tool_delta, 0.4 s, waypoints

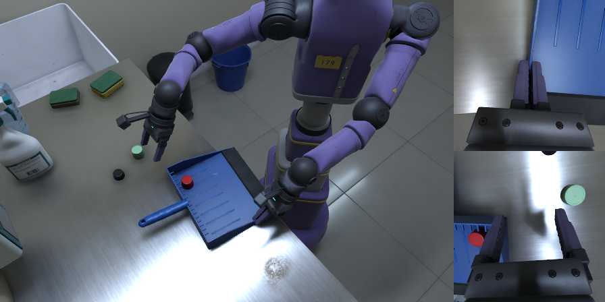R -205 755 554, -36 89 -28, -61 1 80, 58. L 80 820 380, -54 78 -31, -50 0 87, 3. Camera 843, 0 81 59, 100 0 0

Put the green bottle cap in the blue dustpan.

R510558521498502501500 L500500500500500500497
